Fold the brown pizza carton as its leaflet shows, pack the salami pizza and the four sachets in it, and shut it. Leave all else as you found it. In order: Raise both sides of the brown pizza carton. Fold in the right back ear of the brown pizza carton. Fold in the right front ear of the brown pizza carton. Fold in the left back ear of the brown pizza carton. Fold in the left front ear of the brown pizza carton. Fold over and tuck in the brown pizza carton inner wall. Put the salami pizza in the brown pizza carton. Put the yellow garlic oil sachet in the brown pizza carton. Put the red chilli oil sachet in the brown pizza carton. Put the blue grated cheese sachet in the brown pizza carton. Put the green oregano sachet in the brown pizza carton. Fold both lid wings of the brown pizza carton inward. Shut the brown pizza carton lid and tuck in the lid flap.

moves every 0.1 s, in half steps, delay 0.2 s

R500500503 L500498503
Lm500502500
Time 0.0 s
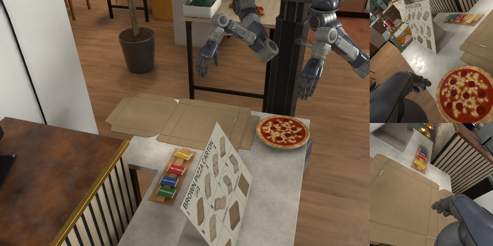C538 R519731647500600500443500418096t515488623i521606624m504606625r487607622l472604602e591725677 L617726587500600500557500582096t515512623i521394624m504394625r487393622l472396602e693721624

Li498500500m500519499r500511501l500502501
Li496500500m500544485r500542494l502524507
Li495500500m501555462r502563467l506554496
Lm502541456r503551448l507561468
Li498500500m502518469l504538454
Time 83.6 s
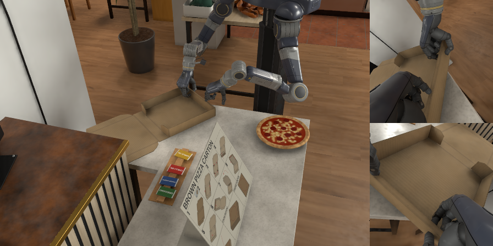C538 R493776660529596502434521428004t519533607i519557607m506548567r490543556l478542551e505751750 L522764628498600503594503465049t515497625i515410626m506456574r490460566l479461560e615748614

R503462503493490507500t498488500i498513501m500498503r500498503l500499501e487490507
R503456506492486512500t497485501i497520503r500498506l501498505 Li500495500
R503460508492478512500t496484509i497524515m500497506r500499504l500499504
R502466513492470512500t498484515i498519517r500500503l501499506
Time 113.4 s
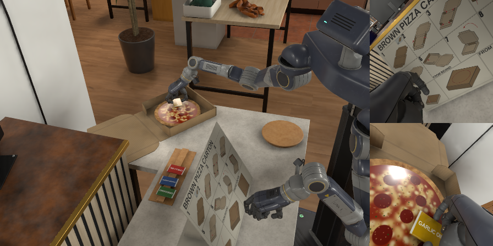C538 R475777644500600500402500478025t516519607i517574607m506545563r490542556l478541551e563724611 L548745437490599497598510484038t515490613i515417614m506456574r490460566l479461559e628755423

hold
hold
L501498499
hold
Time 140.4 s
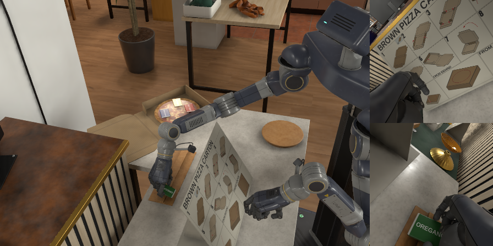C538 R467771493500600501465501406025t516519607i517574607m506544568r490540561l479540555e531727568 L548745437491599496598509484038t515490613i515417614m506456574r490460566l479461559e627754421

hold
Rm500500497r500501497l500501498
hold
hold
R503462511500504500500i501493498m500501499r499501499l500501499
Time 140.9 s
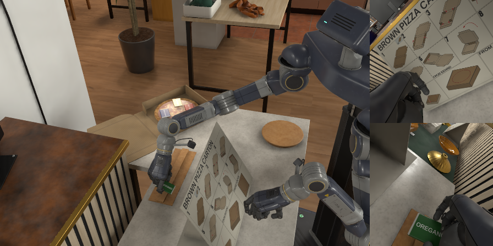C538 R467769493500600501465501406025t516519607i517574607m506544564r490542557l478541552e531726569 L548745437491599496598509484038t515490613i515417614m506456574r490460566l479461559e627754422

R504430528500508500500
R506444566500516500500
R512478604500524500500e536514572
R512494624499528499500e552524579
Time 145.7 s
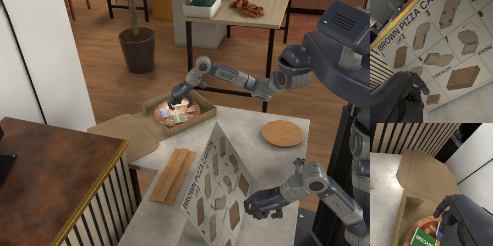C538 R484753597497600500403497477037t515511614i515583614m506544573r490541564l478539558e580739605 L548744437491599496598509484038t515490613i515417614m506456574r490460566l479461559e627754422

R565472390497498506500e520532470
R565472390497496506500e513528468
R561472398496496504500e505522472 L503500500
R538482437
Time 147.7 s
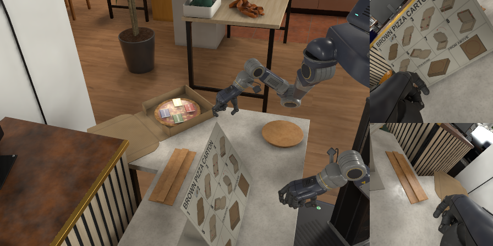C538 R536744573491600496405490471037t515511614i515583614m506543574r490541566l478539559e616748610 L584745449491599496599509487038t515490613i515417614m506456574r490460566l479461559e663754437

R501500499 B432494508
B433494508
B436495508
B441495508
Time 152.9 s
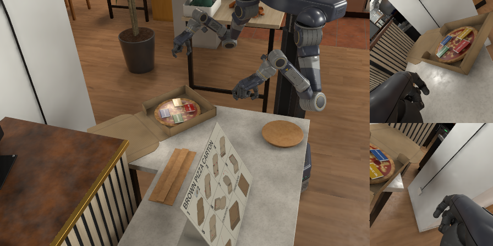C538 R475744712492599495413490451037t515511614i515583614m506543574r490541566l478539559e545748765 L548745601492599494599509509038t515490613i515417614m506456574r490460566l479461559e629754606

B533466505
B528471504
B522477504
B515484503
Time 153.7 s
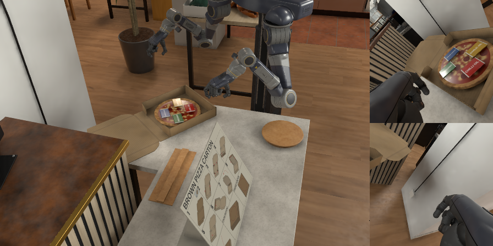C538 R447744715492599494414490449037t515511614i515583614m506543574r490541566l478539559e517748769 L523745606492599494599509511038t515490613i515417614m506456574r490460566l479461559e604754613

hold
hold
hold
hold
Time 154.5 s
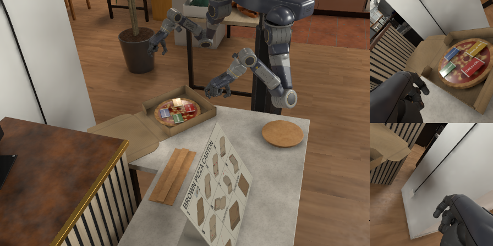C538 R448744714491599494414490449037t515511614i515583614m506543574r490541566l478539559e517748769 L524745606492599494599509511038t515490613i515417614m506456574r490460566l479461559e604754612

Le538462448
Le539456446
Le538450448
Le535444448
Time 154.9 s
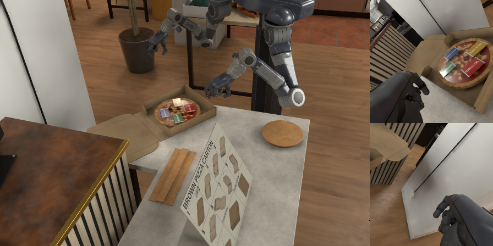C538 R448744714492599494414490449037t515511614i515583614m506543574r490541566l478539559e517748769 L524745605492599494599509511038t515490613i515417614m506456574r490460566l479461559e612746601

Le534438447
Le531434450
Le528428452
Le524424457
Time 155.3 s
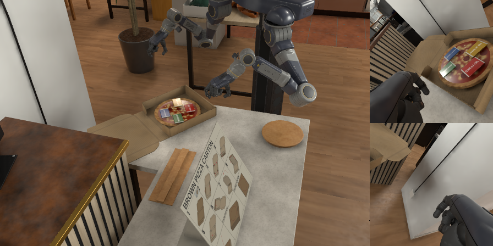C538 R447744714492599494414490449037t515511614i515583614m506543574r490541566l478539559e516748769 L524745605492599493599509511038t515490613i515417614m506456574r490460566l479461559e619733590

Le520422461
Le513444474
hold
hold
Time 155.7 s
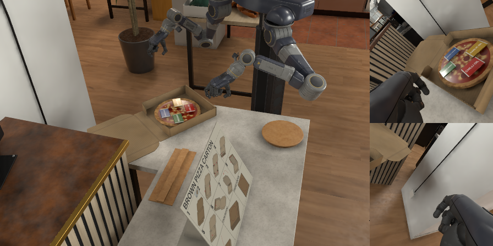C538 R448744714491599494414490449037t515511614i515583614m506543574r490541566l478539559e517748769 L524745605492599493599509511038t515490613i515417614m506456574r490460566l479461559e623718581

R479504455493488504500 L471506536499506499500
R456510412486478512500 L443514573498514496500
R444514396485474513500 L428520586497516494500e363506470
R444514396485472513500 L429520587496516496500e364502484
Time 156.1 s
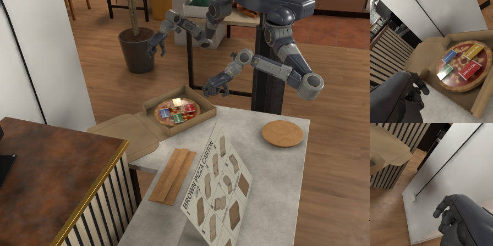C538 R443745705488599489419484443037t515511614i515583614m506543574r490541566l478539559e513748767 L518746613493600494600508506038t515490613i515417614m506456574r490460566l479461559e612719578

R449512397482472513500 L432516587497516497500e367504501
R450510395481474515500 L435516587497516497500e372504514
R449510394482474516500 L433516586497516497500e378500525
R447512396482474516500 L432516584498516496500e386496533
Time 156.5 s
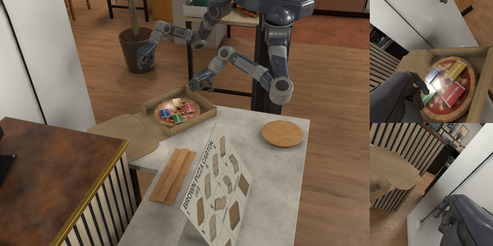C538 R431748681484595474434470431037t515511614i515583614m506543574r490541566l478539559e502746761 L502751631496600492600504494038t515490613i515417614m506456574r490460566l479461559e582719577

R447512396482474513500 L434518578498516496500e399494540
R447512396482474513500 L440520573497516497500e414494542
R452514400483476515500 L445520558496518496500
R457520405485480513500 L450520544494520495500
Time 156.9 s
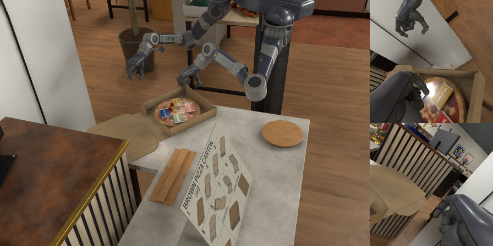C538 R419751658482590460453456424037t515511614i515583614m506543574r490541566l478539559e489741753 L488755649499599490598500482038t515490613i515417614m506456574r490460566l479461559e559718585

R468526412489486509500 L454522531494522495500
R476532420495492506500 L461522524494522495500
R484538427 L479512513497514497500
R488540437 L496502504
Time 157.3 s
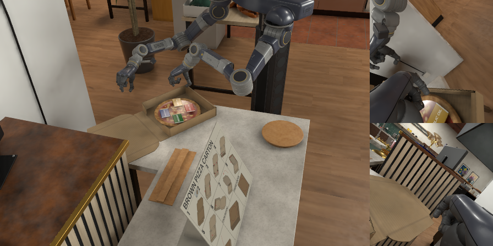C538 R410757638482585451465448422037t515511614i515583614m506543574r490541566l478539559e481737739 L477760656502599485594493467038t515490613i515417614m506456574r490460566l479461559e548716593

R497526462
R502506486
hold
R501498501499500501500
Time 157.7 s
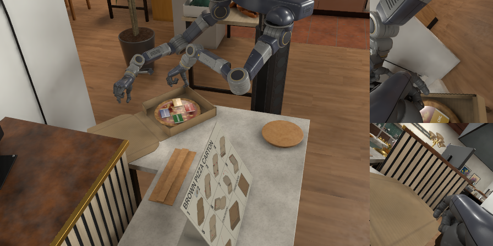C538 R409763629482585451465448422037t515511614i515583614m506543574r490541566l478539559e479736731 L476760657502599485594493465038t515490613i515417614m506456574r490460566l479461559e547715593

hold
L501500499
hold
hold
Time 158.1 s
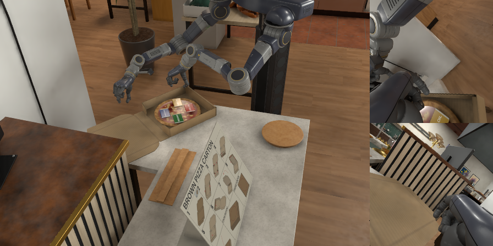C538 R408763629481585450465447423037t515511614i515583614m506543574r490541566l478539559e479737731 L476760657502599485594493465038t515490613i515417614m506456574r490460566l479461559e548716593

Re492488506
R503496500e482478513
Re479474516
Re478472515
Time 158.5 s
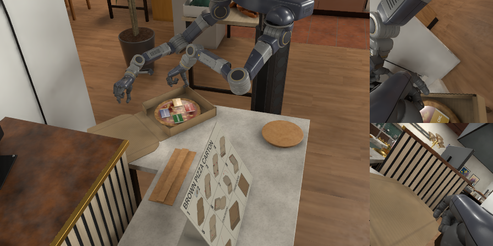C538 R408762629481585450465447423037t515511614i515583614m506543574r490541566l478539559e478734733 L476760657502599485594493465038t515489613i515417614m506456574r490460566l479461559e548715593

Re479470513
Re481470512
Re485476508
hold
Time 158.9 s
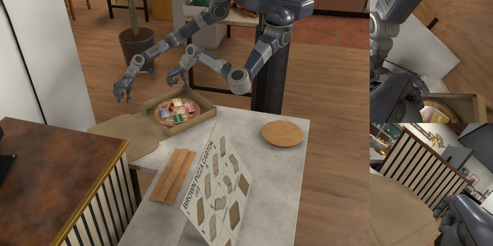C538 R408762629481585450465447423037t515511614i515583614m506543574r490541566l478539559e473728736 L476760657502599485594493465038t515489613i515417614m506456574r490460566l479461559e548715593

hold
hold
R503524497 L501508499
R503550494 L501520499
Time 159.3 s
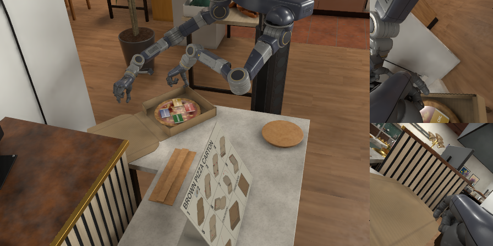C538 R408762629481585450465447423037t515511614i515583614m506543574r490541566l478539559e472727737 L476760657502599485594493465038t515490613i515417614m506456574r490460566l479461559e548716593

R505560491 L501524499e501504501
R504558493 L501522499
R503558494 L501522499
R503554491500500500500 L503522500
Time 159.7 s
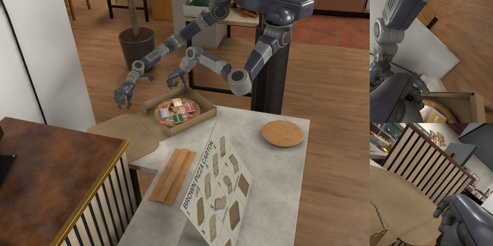C538 R409774628482585450465447423037t515511614i515583614m506543574r490541566l478539559e477734731 L476765657502599485594493465038t515489613i515417614m506456574r490460566l479461559e548717593

R501532476 L503514500
R497510462 L504512498499500499500
R494498456
R496494461 Li501498502
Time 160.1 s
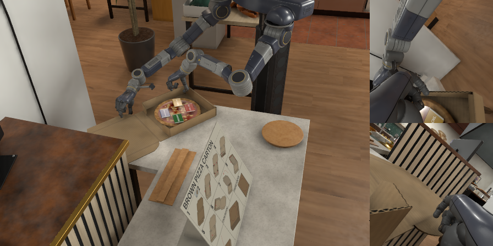C538 R408782623482585450465447423037t515511614i515583614m506543574r490541566l478539559e479735721 L476767657500599485594494465037t515489613i515419613m506456574r490460566l479461559e549718594

R498476476 Li501497502
R501460493500498503500e486486512
R507458504493486516500e495498517 Li500496502
R514462505485472527500e506508503 Li500496503
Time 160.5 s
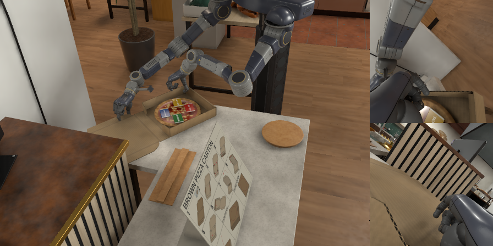C538 R407778617482585450466447422038t515510614i515583614m506543574r490541566l478539559e477732717 L475767656500599485594495465037t515489613i515419613m506456574r490460566l479461559e549718593

R516466507485466533500e504504493 L504510501i500495503
R514464505490464534500e495490487
R511462505494462536500t499501499e485476483
R509460505498462537500 Li500494502
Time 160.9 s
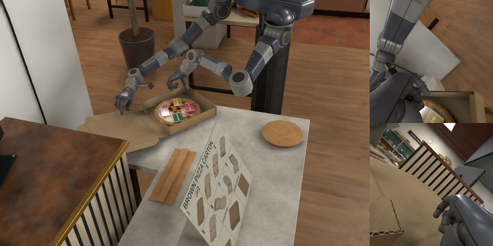C538 R410771618476574437498435424038t516510614i515583614m506543574r490541566l478539559e478733717 L476767657500599485594495465037t515489613i516419614m506456574r490460566l479461559e549718594

R506452505501464537500t498502499 Li499493502
R506442505504464537500
R504434507508466538500t497502500
R504428507511468538500
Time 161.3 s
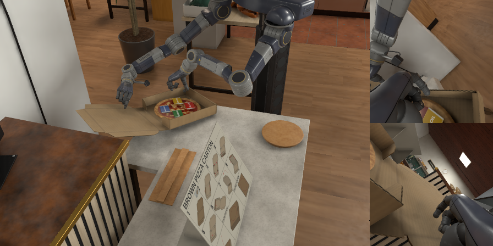C538 R411761619475567430536440429037t516511613i515583614m506543574r490541566l478539559e473726714 L476767657500599485593494465038t515489613i515416615m506456574r490460566l479461559e549718594

R507424510512474536500 Li499500500
R512422508514480532500 Li500501499
R514422508515484531500e478462526 Li500502499
R519420507515486531500e477460528
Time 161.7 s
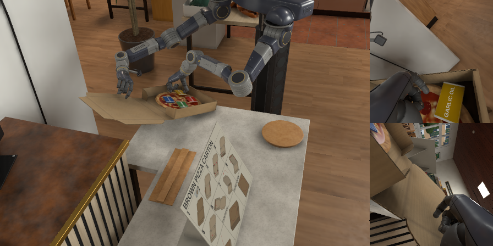C538 R412746620470565430564459435037t515511613i515583614m506543574r490541566l478539559e469718717 L476768657501599485594493465040t515489613i514414615m506456574r490460566l479461559e549719594

R522424509515488528500e481462526 Li501502499
R522424509515492525500t498501499e482460525
R523422513515494525500i500498500
R527424515514494526500 L503496500i500500501
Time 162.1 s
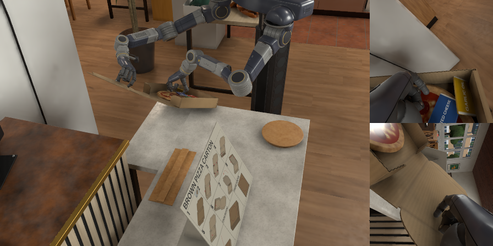C538 R415729622463565434576481438039t515510614i515584614m506543574r490541566l478539559e464710724 L476768657501599484594493465038t515489613i515417614m506456574r490460566l479461559e549718594

R529428516514496526500t501500500 L501460499
R527434515513496524500 L503426494
R517460508509498514500t502499501 L505418472500506506500e509460470
R509486503 L507424443499512513500
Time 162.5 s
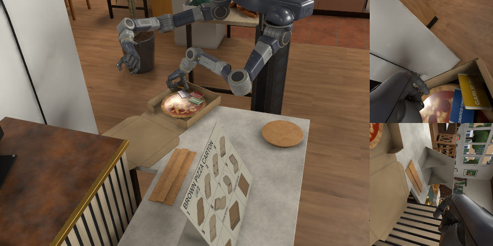C538 R420713626452564439580503440036t514511613i515583614m506543574r490541566l478539559e462702730 L476760656502599484594493465038t515489613i515417615m506456574r490460566l479461559e548715593

L507434411499516518500
L509440388501520523500
L510442378499522524500
L510442378498522526500e605496456
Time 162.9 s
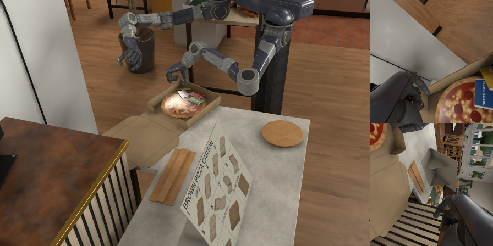C538 R421712626451564440580505440037t515511614i515583614m506543574r490541566l478539559e462700731 L476746638487598485589505455038t515489613i515417615m506456574r490460566l479461559e562711581

L509444379498522526500e597496467
R501500501 L506446380497524527500e583504482
L504446385491528527500
L501446394484530529500
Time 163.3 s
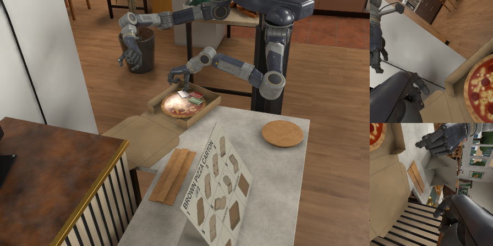C538 R421712626451564440580505440037t515511614i515583614m506543574r490541566l478539559e462700731 L477733612466593487577520440038t515489613i515417615m506456574r490460566l479461559e583711573

L496450405475536529500
L490452414467540529500
L488452420459542532500
L485452423453544533500
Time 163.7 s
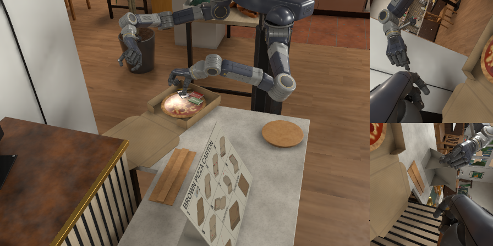C538 R421712626451564440580505440037t515511614i515583614m506543574r490541566l478539559e462700731 L475722590443581485554523419038t515489613i515417615m506456574r490460566l479461559e588713574

L484454424453546533500
L485458428456542532500e463472495
L492474456472526521500
L498488487
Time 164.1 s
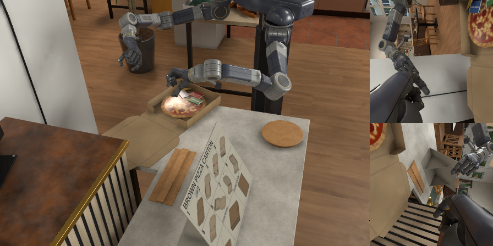C538 R421712626451564440580505440037t515511614i515583614m506543574r490541566l478539559e462700731 L471711573420558484521502402038t515489613i515417615m506456574r490460566l479461559e582709573

hold
hold
L501500501
hold
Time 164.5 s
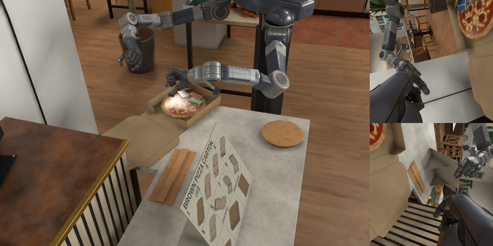C538 R421712626451564440580505440037t515511614i515583614m506543574r490541566l478539559e462700731 L470709571418555485517498401038t515489613i515417615m506456574r490460566l479461559e581708573

hold
L500502500
R500498503
hold
L503498503497500500500
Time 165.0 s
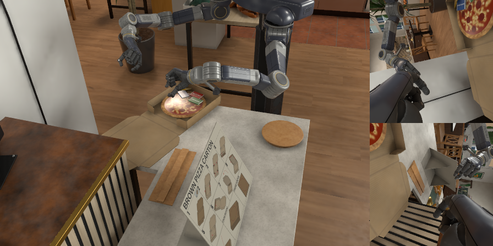C538 R421712626451564440580505440037t515511614i515583614m506543574r490541566l478539559e462700731 L470710571418555485517498401038t515489613i515417615m506456574r490460566l479461559e581708573

hold
R515508514503506494500t501505493i501495493e500502514 L515506517507490496500t501494494i501505493
R534522537508516483500e503504544 L538522544519470485500
R550530555512522476500t500503500i500498500l501500500 L559534566526456481500t500497497i500502497
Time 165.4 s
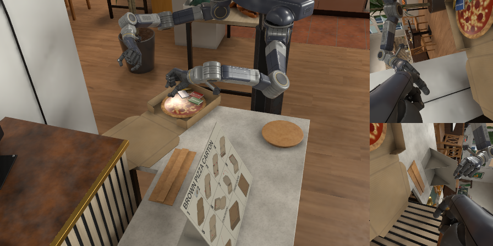C538 R421713627451565442579504439035t515512612i515581613m506543574r490541566l478539559e462701732 L471711572419556483520499402036t515488612i515419613m506456574r490460566l479461559e582709573

R554532559512524473500t500510498i501491498m500500497r500500498l501500498 L565536574529454481500t500495499i500505499m500500499r500500499l500500499
R553536558513526471500t500504499i500497499m500500499r500499500l501500500 L563536573530454479500t500501500i499500500m500500501r500501500l501500500e564514505
R548538557513526471500t501509496i502492495m500500498r500500498l500500498 L559538569532452478500t500496499i500504498m500500499r500500499l500500499e555500503
R548538557513524471500t500495499i499505499m500500502r500500501l500500501 L559538569532452478500t500502499i500498499m500500501r500500501l500500501
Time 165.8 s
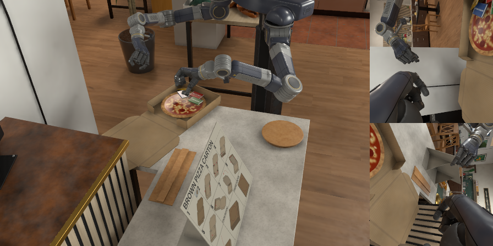C538 R433720639456579457566496425022t516521608i516572608m506543573r490540565l479539558e464703746 L485719586437572472552513416027t516482608i516424609m506456574r490460566l479461559e598715574

R550536555513524471500r500500501 L559538569532454478500
R550534555513526471500i499506501e518504548 L559538569532454478500
R550536558513526471500e520500549 L560538567532452478500
R550536558513524471500 L560538565529452478500
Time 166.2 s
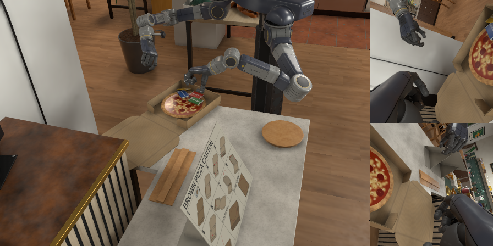C538 R443729652468590473549492413028t516517607i516577607m506543574r490540566l479539559e468706757 L498728601460587472580518443030t516484607i516422608m506456575r490460566l478461560e606716575

R548538557513524471500 L560540565529452478500
R544540552512524473500 L554542562529456478500
R542546545512520476500e525512535 L546546554526460481500
R536554531509516481500e522516523 L534556543519470485500
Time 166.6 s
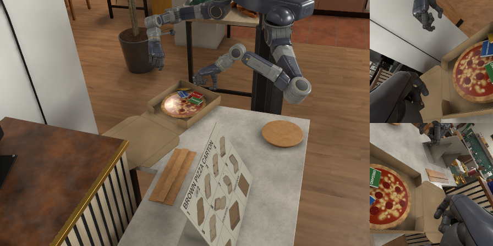C538 R454738665484598486530492405029t516516607i516578607m506543574r490540566l479539559e474708767 L512738615483597482597513478030t516484607i516422608m506456575r490460566l478461560e605722578

R527564518505510489500e520526514 L519566532512480490500
R520572505503504494500 L505574521507490496500
R514578497501502499500 L496578513
R511562494 L495562509e518520519
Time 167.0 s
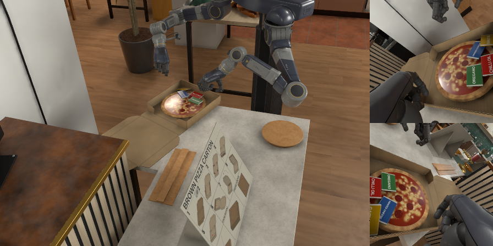C538 R461752670493599492522493403029t516516607i516578607m506543574r490540566l479539559e479714771 L516752623493599491600507496030t516484607i516422608m506456575r490460566l478461560e606731584

R506528497 L499528504500500500500e507506507
L501506501e501500501
hold
hold
